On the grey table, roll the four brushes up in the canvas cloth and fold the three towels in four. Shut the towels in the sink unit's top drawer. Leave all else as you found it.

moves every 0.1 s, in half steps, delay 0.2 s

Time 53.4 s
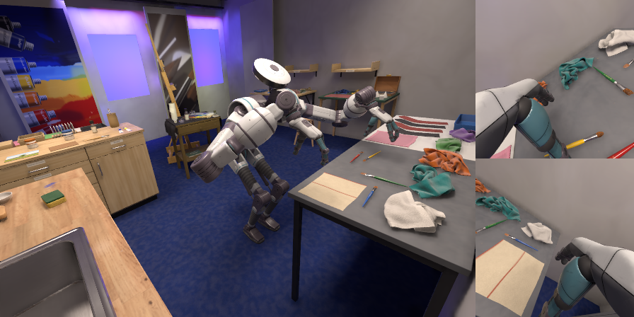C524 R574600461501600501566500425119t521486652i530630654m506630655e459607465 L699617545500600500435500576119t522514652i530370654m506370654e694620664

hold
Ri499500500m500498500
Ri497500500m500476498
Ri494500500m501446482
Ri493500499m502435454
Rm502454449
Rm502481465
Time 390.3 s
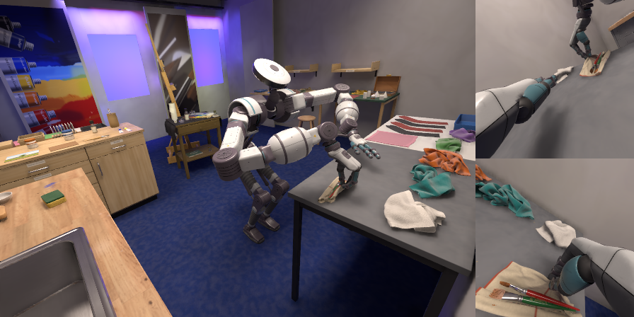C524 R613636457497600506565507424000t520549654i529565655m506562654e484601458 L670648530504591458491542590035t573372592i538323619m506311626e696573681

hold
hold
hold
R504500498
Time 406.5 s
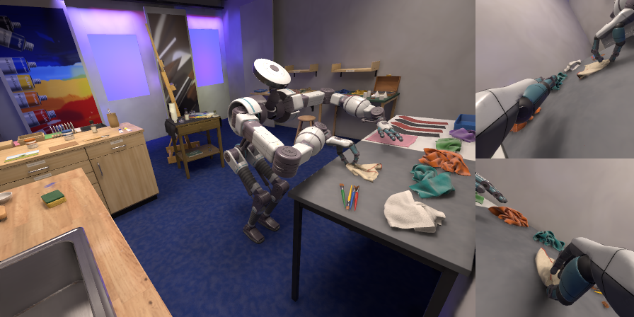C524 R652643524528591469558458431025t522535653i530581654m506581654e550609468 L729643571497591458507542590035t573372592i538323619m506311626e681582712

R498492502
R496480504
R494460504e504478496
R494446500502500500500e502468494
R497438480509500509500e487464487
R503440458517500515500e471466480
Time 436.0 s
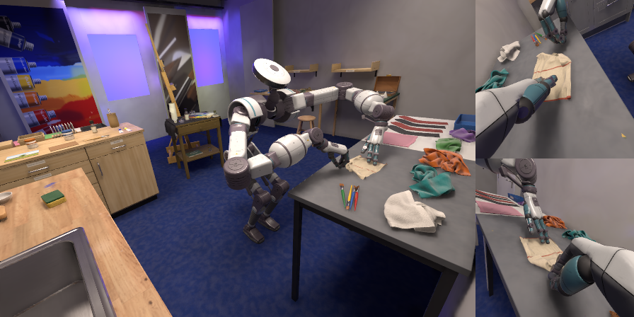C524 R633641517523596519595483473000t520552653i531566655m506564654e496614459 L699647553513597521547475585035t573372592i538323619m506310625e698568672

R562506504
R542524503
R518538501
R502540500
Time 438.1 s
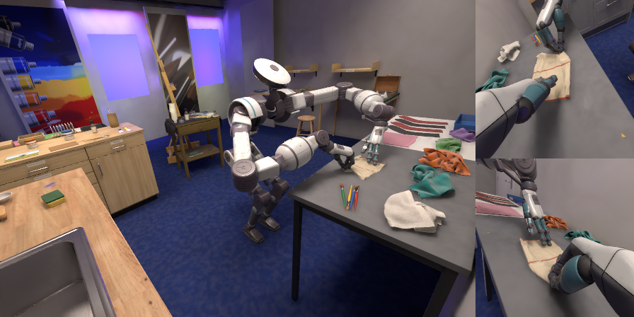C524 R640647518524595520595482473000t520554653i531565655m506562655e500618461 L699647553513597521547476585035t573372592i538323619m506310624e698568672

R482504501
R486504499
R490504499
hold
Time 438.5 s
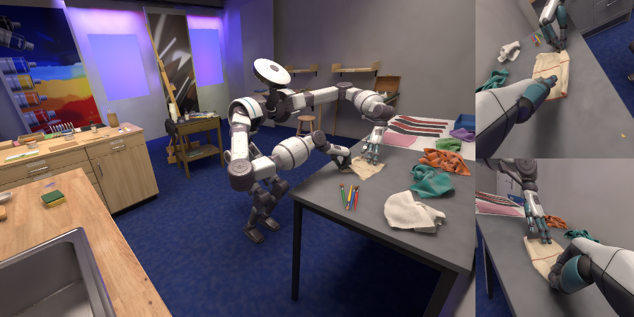C524 R636647518524595520595482473000t520554653i531565655m506562655e496618461 L699647553513597521547476585035t573372592i538323619m506310624e698568672

R498504502
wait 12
R498504500
R494504500
R490504501
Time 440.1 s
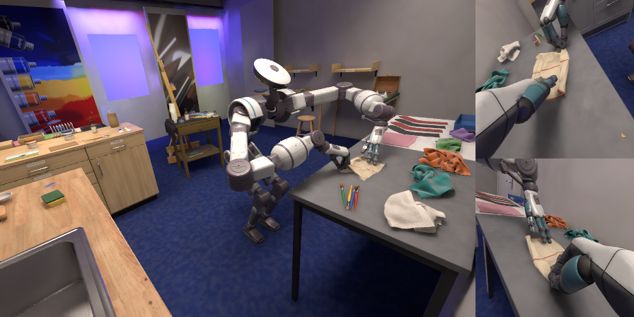C524 R635647518523595520595482473000t520554653i531565655m506562655e496618461 L699647553513597521547476585035t573372592i538323619m506309624e698569672

R486504501
R482502501
R480502501
R480502501
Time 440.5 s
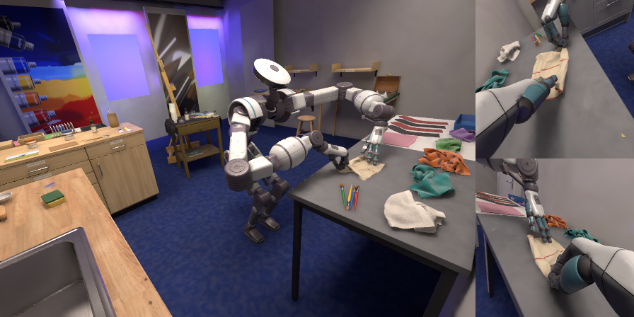C524 R633647518523595520595482473000t520554653i531565655m506562655e493618461 L699647553513597521547476585035t573372592i538323619m506309624e698569672

R480502501
R480502501
R480502501
R480502501
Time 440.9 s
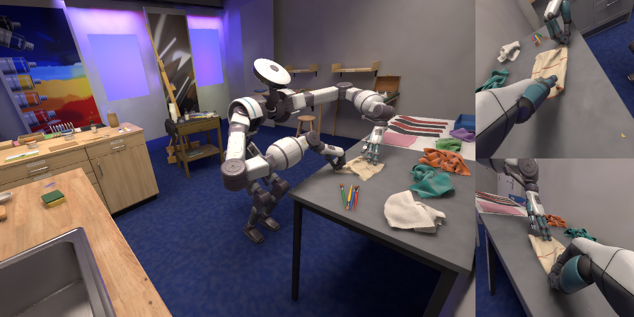C524 R629647519523595520595482473000t520554653i531565655m506562655e490617461 L699647553513597521547476585035t573372592i538323619m506309624e698569672

R480502501
R480502501
R484502501
R488502499
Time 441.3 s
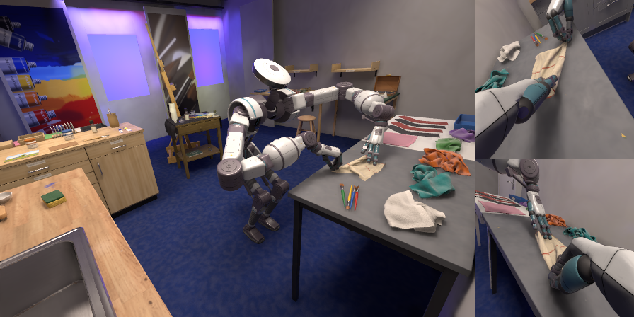C524 R624647519524595520595482473000t520554653i531565655m506562655e484616461 L699647553513597521547476585035t573372592i538323619m506309624e698569672

hold
R496502498
Re498492498
hold
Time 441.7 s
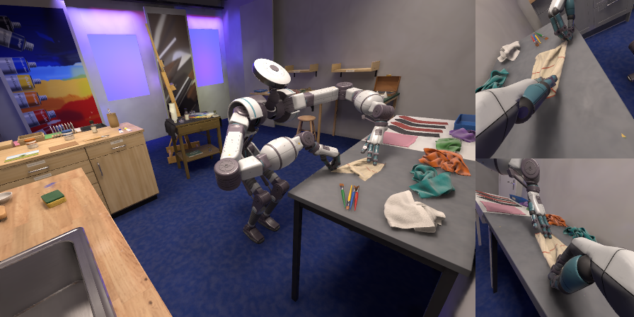C524 R623647519524595520595482473000t520554653i531565655m506562655e482616462 L699647553513597521547475585035t573372592i538323619m506309624e698569672

hold
hold
hold
hold
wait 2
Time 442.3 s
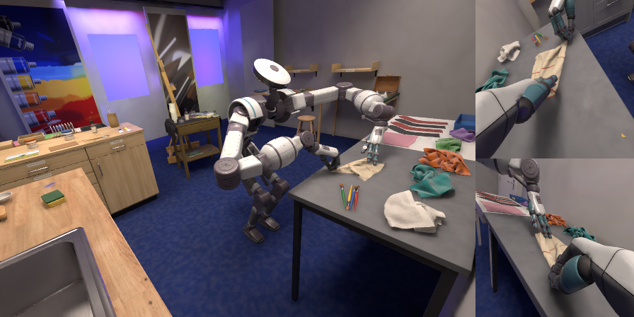C524 R622647519523595520595483473000t520554653i531565655m506562655e482615461 L699647553513597521547475585035t573372592i538323619m506309624e698569672

hold
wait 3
R502492500
R502480498
R506466494
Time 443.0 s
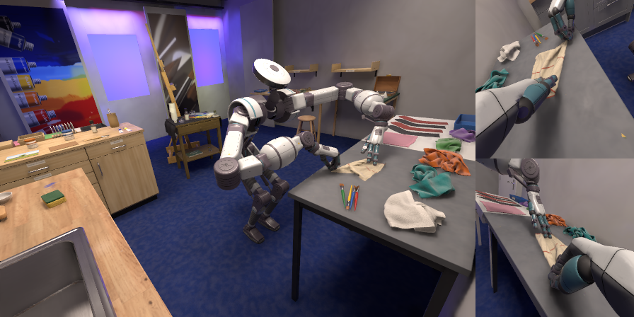C524 R622647519523595520595483473000t520554653i531565655m506562655e482615461 L699647553513597521547475585035t573372592i538323619m506309624e698569672

R515460489500504502500
R537464485502514504500
R559476482504522506500
R577486484506524506500t501502499i499497499m500501499e597500493
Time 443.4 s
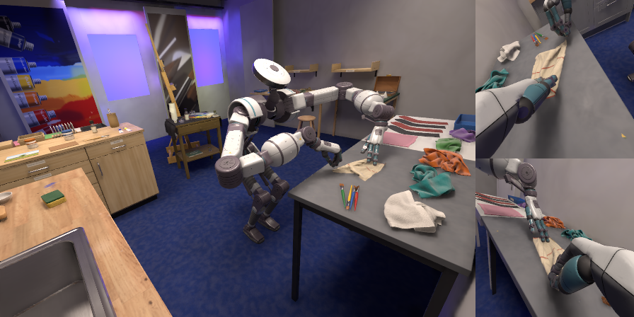C524 R624640517523595520594483471000t520554653i531565655m506562654e484613460 L699647553513597521547475585035t573372592i538323619m506310625e698569672

R586490482504522506500t501499500i500499500m499502500e600498497
R586492482502520506500t501498500i500499500m499502500e600500501
R585496484502520504500t501500499e598502507
R585500486504522504500e594500509
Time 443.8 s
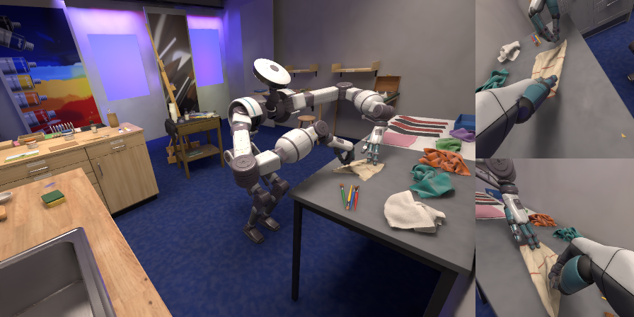C524 R642636513521596519588490454000t520552653i531566655m505564654e508612459 L699647553513597521547475585035t573372592i538323619m506310624e698568672

R585498484504524506500t501503499i500498499m500499500
R586504482504524506500
R584510482504526506500
R578518482504528506500m501500499
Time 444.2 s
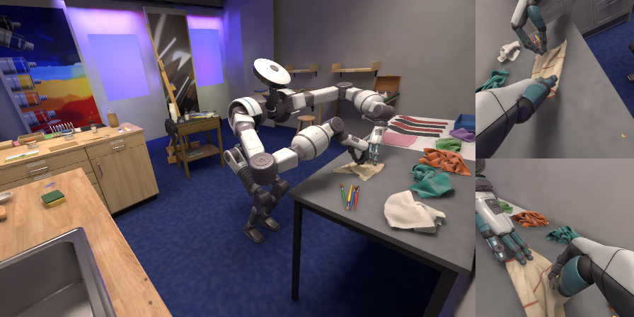C524 R660636510520596519580495440000t520552652i531566655m505564655e527612461 L699647553513597521547475585035t573372592i538323619m506310624e698568672

R569526483502528504500m501499499
R545536489502522504500e549510520
R520542495500516502500m500499500e523512512
R504536498
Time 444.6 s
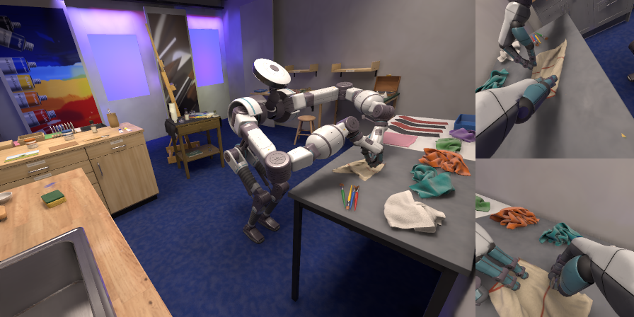C524 R673640507519596518569500427000t520552652i531566655m506564654e540614465 L699647553513597521547475585035t573372592i538323619m506309624e698568672

R500528500
R500516500500500500500
Rt501505499i499496499m500495499
Rt502512496i499492497m500494498
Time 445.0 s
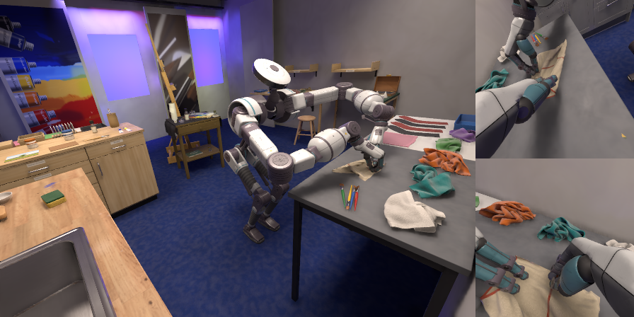C524 R674647507520597517565500424000t520552652i531566655m506563654e543616467 L699647553513597521547476585035t573372592i538323619m506310625e698569672

Rt503516495i499489496m501493498
Rt503516495
Rt503516495 L498502502
Rm500494497 L498498506
R500508502 L495496512
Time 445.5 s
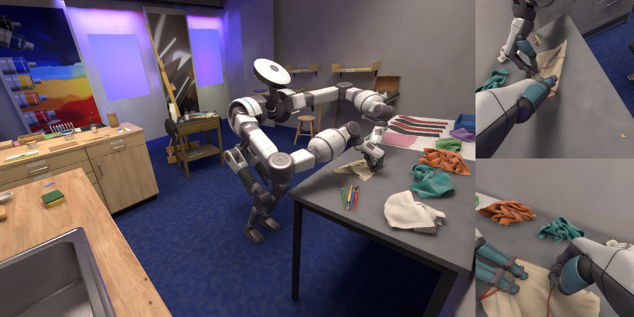C524 R674647506520597516565500424000t520554653i531565655m506561654e543616467 L699647553513597521547475585035t573372592i538323619m506310625e698569672

L493496518
L488498523
L484498529
L482500531
